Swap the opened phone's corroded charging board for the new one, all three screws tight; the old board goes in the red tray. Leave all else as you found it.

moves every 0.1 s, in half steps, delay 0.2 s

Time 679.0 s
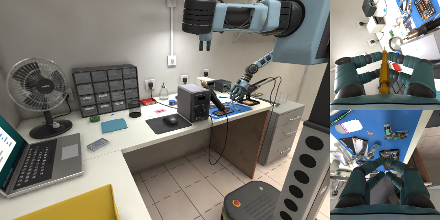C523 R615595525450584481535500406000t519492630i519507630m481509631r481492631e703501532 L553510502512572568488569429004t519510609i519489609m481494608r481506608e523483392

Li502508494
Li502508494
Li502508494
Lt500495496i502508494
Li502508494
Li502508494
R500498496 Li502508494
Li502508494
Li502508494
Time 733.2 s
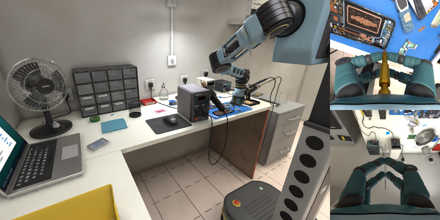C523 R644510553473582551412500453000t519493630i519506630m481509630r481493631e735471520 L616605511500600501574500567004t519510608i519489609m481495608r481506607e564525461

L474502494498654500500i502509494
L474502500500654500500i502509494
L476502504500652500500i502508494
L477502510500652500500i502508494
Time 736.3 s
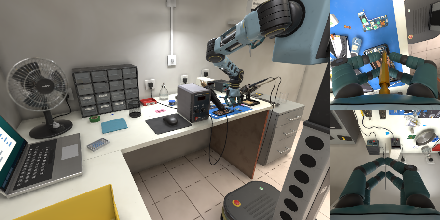C523 R644510553473582551412500453000t519493630i519506630m481509630r481493631e735471520 L608605513501600500529500404013t519514609i519485609m481486608r481513608e560513466

L521502485500348500500
L523502488500346500500
L524504494500346500500
L524502498500348500500
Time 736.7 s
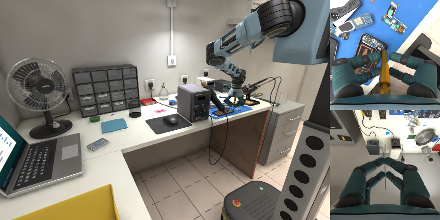C523 R644510553473582551412500453000t519493630i519506630m481509630r481493631e735471520 L611605510500600500590500456013t519514609i519485609m481486609r481514609e559516464

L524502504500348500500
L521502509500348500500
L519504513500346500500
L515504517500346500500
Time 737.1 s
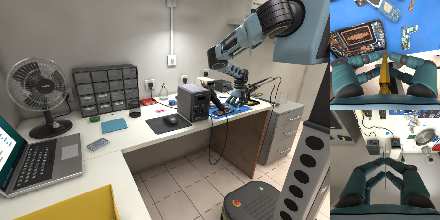C523 R644510553473582551411500453000t519493630i519506630m481509630r481493631e735471520 L615605510500600500593500537013t519514609i519485609m481486609r481514609e562521462

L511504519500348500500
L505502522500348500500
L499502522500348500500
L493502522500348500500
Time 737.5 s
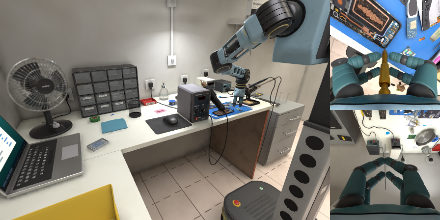C523 R644510553473582551411500453000t519493630i519506630m481509630r481493631e735471520 L618605513500600500526500597013t519514609i519485609m481486609r481514609e567526461

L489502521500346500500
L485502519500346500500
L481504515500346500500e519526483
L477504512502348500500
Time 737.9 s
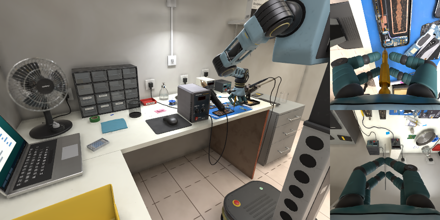C523 R644510553473582551411500453000t519493630i519506630m481509630r481493631e735471520 L617605517500600500446500584013t519514609i519485609m481486609r481514609e571529460

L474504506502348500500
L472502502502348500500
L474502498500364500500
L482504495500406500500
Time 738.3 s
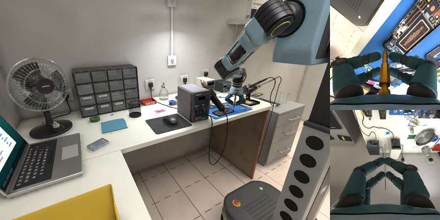C523 R644510553473582551412500453000t519493630i519506630m481509630r481493631e735471520 L614605519500600500404500527013t519514609i519485609m481486609r481514609e572532457

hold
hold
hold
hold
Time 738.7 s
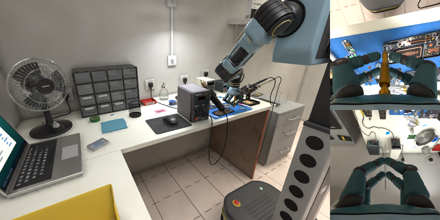C523 R644510553473582551412500453000t519493630i519506630m481509630r481493631e735471520 L611605519500600500405500468013t519514609i519485609m481486609r481514609e573535454

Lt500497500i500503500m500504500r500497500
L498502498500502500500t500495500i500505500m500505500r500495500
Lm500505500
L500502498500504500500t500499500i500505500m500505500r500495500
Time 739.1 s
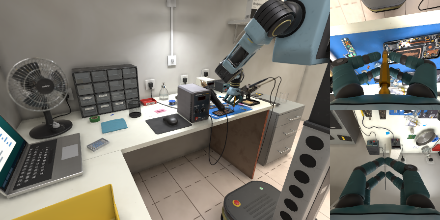C523 R644510553473582551411500453000t519493630i519506630m481509630r481493631e735471520 L611605519500600500406500467011t519513609i519486609m481487609r481513609e573535454

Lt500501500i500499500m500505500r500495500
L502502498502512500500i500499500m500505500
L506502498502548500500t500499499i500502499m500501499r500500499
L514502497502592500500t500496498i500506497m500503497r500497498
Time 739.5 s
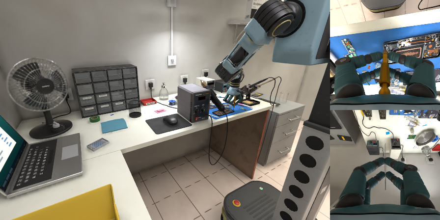C523 R644510553473582551412500453000t519493630i519506630m481509630r481493631e735471520 L611605519501600499405500469008t519512609i519488609m481493609r481507609e573535455

L520502497502628500500t500494496i500509494m500506494r500494494
L522502493502644500500t500494496i500510493m500507494r500493494
L521502489500650500500t500494496i500509494
L519502483500652500500r500494496
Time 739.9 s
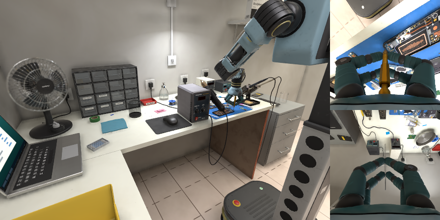C523 R644510553473582551411500453000t519493630i519506630m481509630r481493631e735471520 L614605519500600500401500516005t519511608i519490609m481494608r481506607e572533456

L515502479500652500500
L511502477502652500500
L506502474500652500500
L502502472500652500500
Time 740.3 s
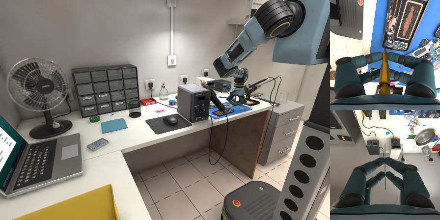C523 R644510553473582551411500453000t519493630i519506630m481509630r481493631e735471520 L617605516500600500453500588004t519510608i519490609m481495607r481506607e570529460

L496502472500652500500
L492502472500652500500
L486502475500652500500
L482502477500652500500
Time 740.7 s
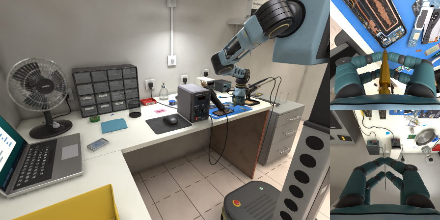C523 R644510553473582551412500453000t519493630i519506630m481509630r481493631e735471520 L617605513500600500533500594004t519510608i519490609m481495607r481506607e566525461

L479502481498652500500
L475502486498652500500
L473502492498652500500
L472502496498652500500
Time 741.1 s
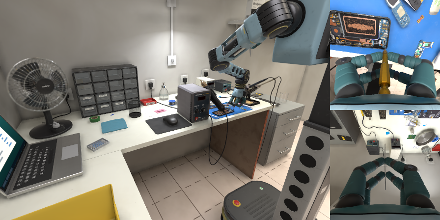C523 R644510553473582551412500453000t519493630i519506630m481509630r481493631e735471520 L615605510500600501592500540004t519510608i519490609m481495607r481506607e562521462

L474502502498652500500
L474502506498652500500
L477502512500654500500
L479502515500654500500
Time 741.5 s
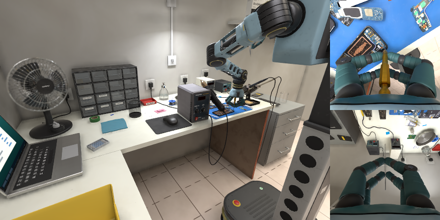C523 R644510553473582551411500453000t519493630i519506630m481509630r481493631e735471520 L611605510500600500591500459004t519510608i519490609m481495607r481506607e560516464

L483502519500652500500
L487502521500652500500
L493502522500652500500
L497502522500644500500
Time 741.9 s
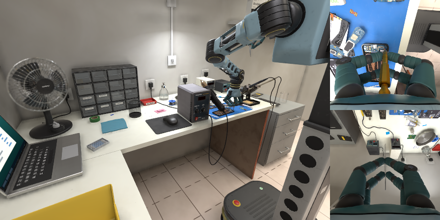C523 R644510553473582551411500453000t519493630i519506630m481509630r481493631e735471520 L608605512500600500541500409004t519510608i519490609m481495607r481506607e559513466

L501502516500606502500
L501502508500562502500
hold
hold
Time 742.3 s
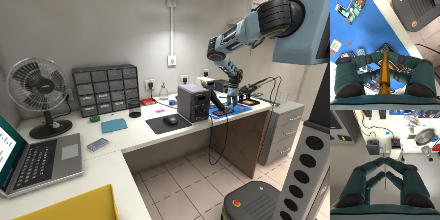C523 R644510553473582551411500453000t519493630i519506630m481509630r481493631e735471520 L608605516501600500472500404004t519510608i519490609m481495607r481506607e562511468

hold
hold
L500500498500500500500
hold
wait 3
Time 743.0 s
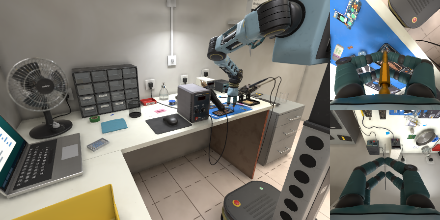C523 R644510553473582551412500453000t519493630i519506630m481509630r481493631e735471520 L608605516500600500465500406004t519510608i519490609m481495607r481506607e563511469

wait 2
Lr500495496
Lt500496498i500507495m500503497r500497497
Lt500499499i500502498m500500499r500500499
L498502496500498500500t500501500i500499500m500497500r500503500
L498502496500496500500t500503500i500496500m500495500r500505500
L498502494500486500500t500504500i500496500m500495500r500505500
L495502488500446500500
L497502482500404502500t500501500i500499500m500495501r500504501
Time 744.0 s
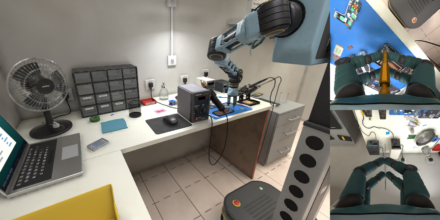C523 R644510553473582551411500453000t519493630i519506630m481509630r481493631e735471520 L608605516501600500466500406009t519513609i519487609m481491607r481509607e562511469

L498502476500370502500r500504501
L502502474500354500500m500497501
L506502474500350500500r500502501
L512502475500348500500m500499501r500501501
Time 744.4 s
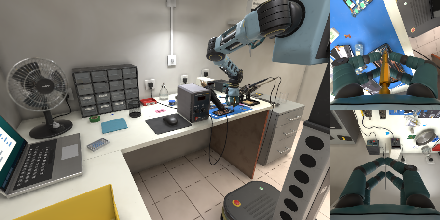C523 R644510553473582551412500453000t519493630i519506630m481509630r481493631e735471520 L608605514500600500515500401013t519514609i519486609m481486608r481514608e560512467

L517502479500348500500m500500501r500500501
L521504483500346500500
L523502486500346500500
L523502490500348500500
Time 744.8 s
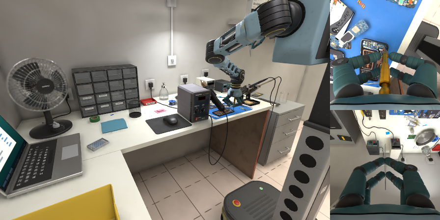C523 R644510553473582551412500453000t519493630i519506630m481509630r481493631e735471520 L609605511501600500576500435012t519514609i519486609m481485609r481515609e559514465

L524502496500348500500
L524502502498348500500
L523502509498348500500
L521502513498348500500
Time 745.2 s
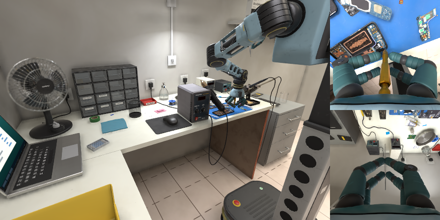C523 R644510553473582551411500453000t519493630i519506630m481509630r481493631e735471520 L614605510500600500597499523012t519514609i519486609m481486609r481515609e561520463

L517502517500346500500
L513502519500346500500
L505502522500346500500
L501502522500348500500
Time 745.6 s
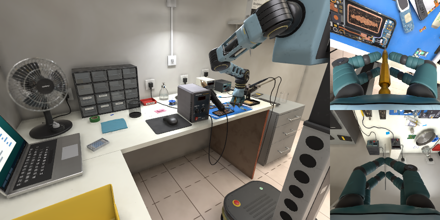C523 R644510553473582551411500453000t519493630i519506630m481509630r481493631e735471520 L617605512500600500549500587012t519514609i519486609m481486609r481515609e566524462

L495502522500348500500
L491502521500348500500
L485502519500348500500
L483502517500348500500
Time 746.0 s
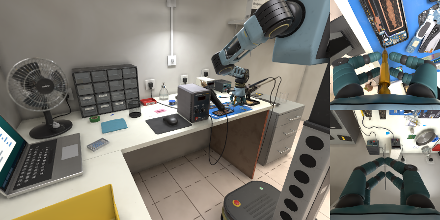C523 R644510553473582551411500453000t519493630i519506630m481509630r481493631e735471520 L617605516500600500469500595012t519514609i519486609m481486609r481515609e569527461

L479502513500346500500
L474504508500346500500
L472502504500346502500
L474502498500358502500
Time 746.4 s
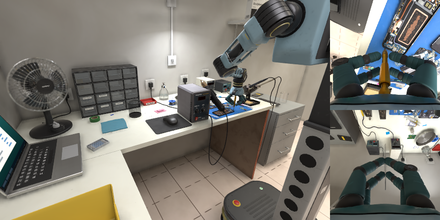C523 R644510553473582551412500453000t519493630i519506630m481509630r481493631e735471520 L615605519500600500409501541012t519514609i519486609m481486609r481515609e571530459

L480502497500398500500
L488502497502442500500
hold
L498502496
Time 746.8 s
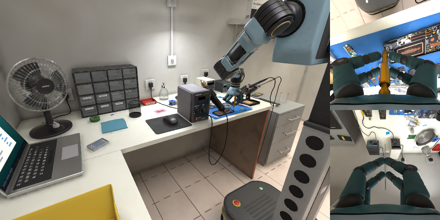C523 R644510553473582551412500453000t519493630i519506630m481509630r481493631e735471520 L611605519500600499404500472012t519514609i519486609m481486609r481515609e571533456

hold
hold
Lt500499500i500501500m500501500r500499500
Lt500495500i500505500m500505500r500495500
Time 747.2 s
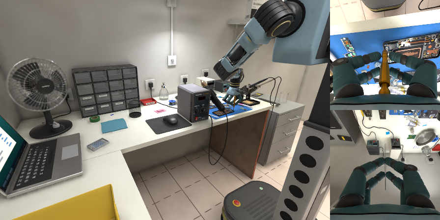C523 R644510553473582551411500453000t519493630i519506630m481509630r481493631e735471520 L611605519500600500406500466012t519514609i519486609m481486609r481515609e571533456

L498502498500502500500
L500502498500504500500t500495500i500505500m500505500r500495500
Lt500501500i500500499m500505500r500495500
L500502498500504500500m500505500r500495500
L502502498500512500500m500505500r500495500
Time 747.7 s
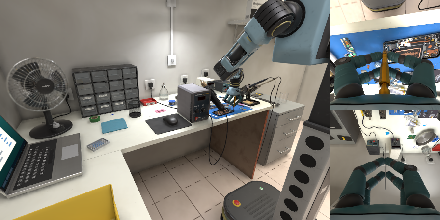C523 R644510553473582551412500453000t519493630i519506630m481509630r481493631e735471520 L611605519500600500405500468006t519511610i519489610m481491609r481510609e571533456

L508502497502548500500t500497499i500504498m500501498r500499499
L516502499502592500500t500495497i500507496m500504496r500497496
L522502497502628500500t500493496i500510494m500507493r500494493
L524502494500644500500
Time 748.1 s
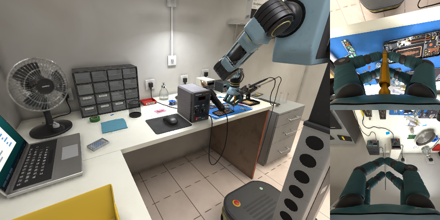C523 R644510553473582551411500453000t519493630i519506630m481509630r481493631e735471520 L611605519500600500403500475008t519512609i519488609m481494610r481507610e571533456

L523502488500650500500t500494496
L521502483500652500500r500494496
L517502479502652500500
L514502475502652500500e486488507
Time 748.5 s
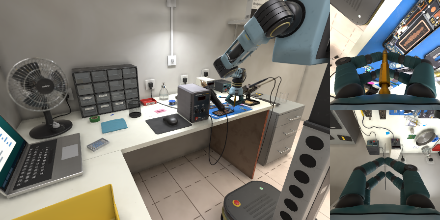C523 R644510553473582551411500453000t519493630i519506630m481509630r481493631e735471520 L615605519500600500410500544004t519510609i519490609m481495607r481506607e571530460

L508502473500652500500e484488505
L504502470500652500500e480486505
L498502470500652500500
L492502470500652498500
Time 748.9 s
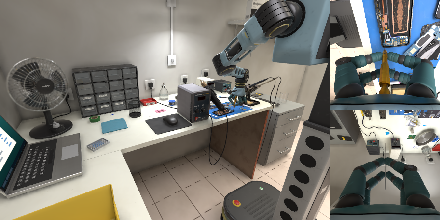C523 R644510553473582551412500453000t519493630i519506630m481509630r481493631e735471520 L618605515500600500482500598004t519510609i519490609m481495607r481506607e568526461

L486502473500652500500
L482502475498652500500
L479502479498652500500
L475502484498652500500
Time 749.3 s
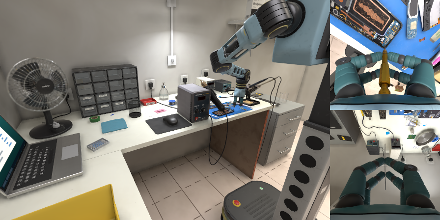C523 R644510553473582551412500453000t519493630i519506630m481509630r481493631e735471520 L617605511500600501560499580004t519510609i519489609m481495607r481506607e564523462

L473502490498654500500
L472502494498652500500
L472502500500652500500
L472502506500652498500
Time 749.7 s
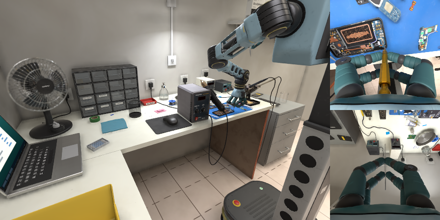C523 R644510553473582551412500453000t519493630i519506630m481509630r481493631e735471520 L613605509500600500600500510004t519510609i519489609m481495607r481506607e560518464

L475502512498652500500
L477502516498652500500
L483502519500652500500
L487502521500654500500
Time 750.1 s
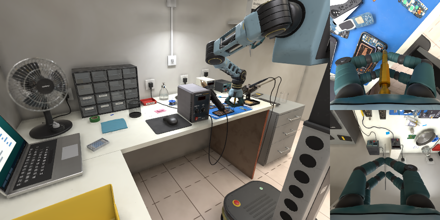C523 R644510553473582551412500453000t519493630i519506630m481509630r481493631e735471520 L610606510500600501581500441004t519510609i519489609m481495607r481506607e559514465

L492502525500652500500
L497502522500646502500
L499502518500606502500
L501502510500562502500
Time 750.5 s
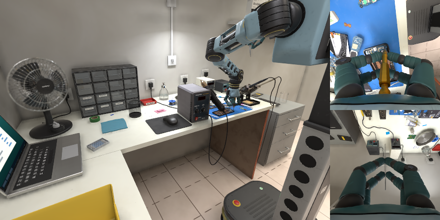C523 R644510553473582551411500453000t519493630i519506630m481509630r481493631e735471520 L608606514501600500501500400004t519510609i519489609m481495607r481506607e561511468

hold
hold
hold
hold
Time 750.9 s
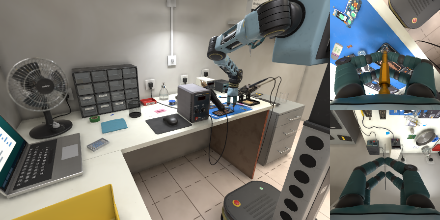C523 R644510553473582551411500453000t519493630i519506630m481509630r481493631e735471520 L608605516500600500466500406004t519510609i519490609m481495607r481506607e562510469

L500500498500500500500
hold
hold
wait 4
Lm500505495r500495496
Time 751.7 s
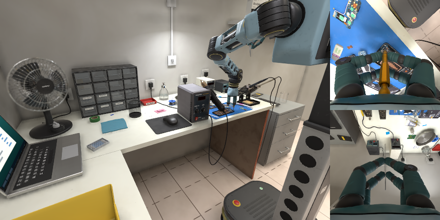C523 R644510553473582551412500453000t519493630i519506630m481509630r481493631e735471520 L608605516500600500465500406004t519510609i519490609m481495607r481506607e563510469

Lt500496497i500506496m500503497r500497497
Lt500499499i500502499m500500499r500500499
L498502496500498500500t500501500i500499500m500497500r500503500
L498504496500496500500t500503500i500496500m500495500r500505500
L498504494500486500500t500504500i500496500m500494500r500506500
L497504488500446500500m500496500r500504500
L497502480500404500500t500501500i500499500m500495501r500504501
L498502474500370502500r500503501
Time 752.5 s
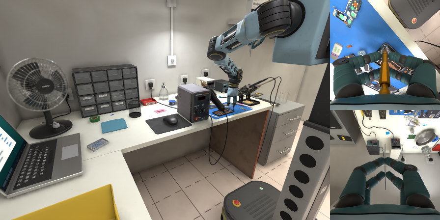C523 R644510553473582551411500453000t519493630i519506630m481509630r481493631e735471520 L608605516500600500469500405012t519514609i519486609m481489607r481511607e562510469

L502502472500356502500m500497501
L508502473500350502500r500502501
L514504475500348500500m500499501r500501501
L519504479500346500500t500501500m500500501r500500501
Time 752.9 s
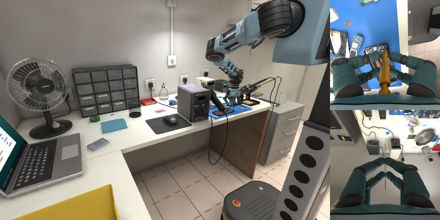C523 R644510553473582551412500453000t519493630i519506630m481509630r481493631e735471520 L608605512500600500544500410013t519514609i519485609m481485608r481514608e560512467

L521502483500346500500
L523502486500348500500
L524502492500348500500
L524504498500348500500
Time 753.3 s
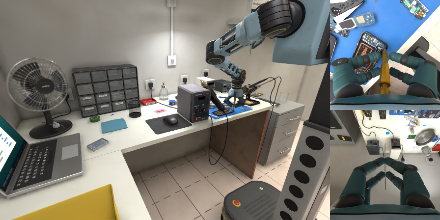C523 R644510553473582551412500453000t519493630i519506630m481509630r481493631e735471520 L611605510501600500593500462013t519515609i519485609m481485609r481515609e559515465

L524504504500348500500
L525502508500348500500
L521502513498346500500
L515502517498346500500
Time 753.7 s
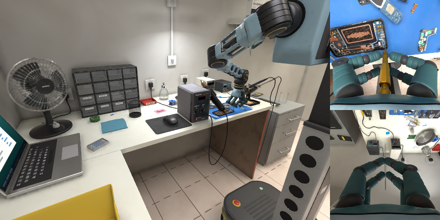C523 R644510553473582551411500453000t519493630i519506630m481509630r481493631e735471520 L615605510500600500586499551013t519515609i519485609m481485609r481514609e562520463

L511502519500346500500
L507504522500348500500
L501504522500348500500
L497502522500348500500
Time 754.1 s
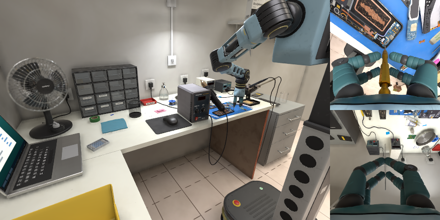C523 R644510553473582551411500453000t519493630i519506630m481509630r481493631e735471520 L617605513500600500519500598013t519515609i519485609m481485609r481514609e566524462

L489502521500348500500
L485502519500348500500
L481504517500348500500
L479504513500346500500
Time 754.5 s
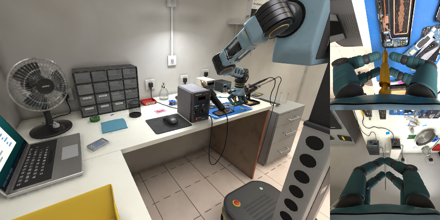C523 R644510553473582551411500453000t519493630i519506630m481509630r481493631e735471520 L617605517500600500441500581013t519515609i519485609m481485609r481514609e570528461

L475504510502346500500
L472502502502346500500
L472502498502358502500
L480504495500398500500
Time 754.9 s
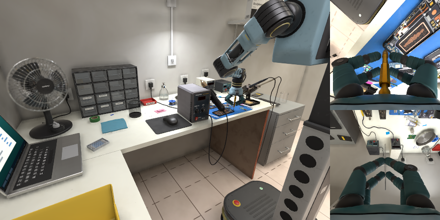C523 R644510553473582551412500453000t519493630i519506630m481509630r481493631e735471520 L613605519500600500401500511013t519515609i519485609m481485609r481514609e571531459

L490504497500442500500
hold
L498502498
hold
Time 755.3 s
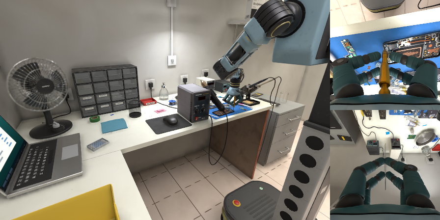C523 R644510553473582551412500453000t519493630i519506630m481509630r481493631e735471520 L611605519500600500406500467013t519515609i519485609m481485609r481514609e571533457

Lt500499500i500502500m500501500r500499500
Lt500495500i500505500m500505500r500495500
L498502498500502500500i500505500
L498502498500504500500t500495500i500505500m500505500r500495500
Lt500501500i500500499m500505500r500495500
